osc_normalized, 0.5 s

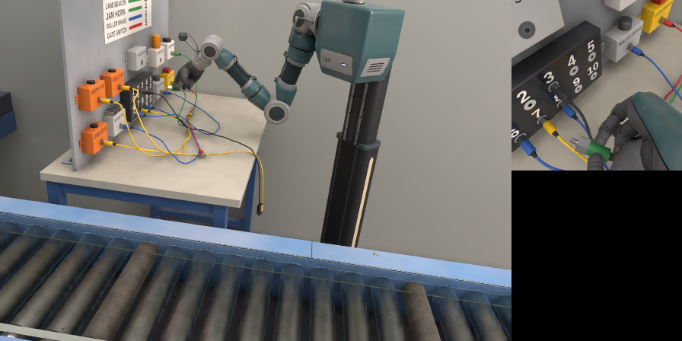R 402 -479 1004, 59 3 -81, -28 -93 -24, 1, tips 17 36 106, 18 59 109, 7 45 62, -10 42 56, -22 42 51. Base. Camera 1139 989 1486, -56 -71 -43, -81 58 9

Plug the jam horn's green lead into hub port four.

[-0.026, -0.509, -0.135, 0.159, 0.018, -0.526, 1.00, -0.017, -0.082, 0.086, -0.026, 0.059, 0.080, 0.000, 0.006, -0.012, 0.001, 0.004, -0.011, -0.003, 0.009, -0.016, 0.000, 0.000, 0.000]
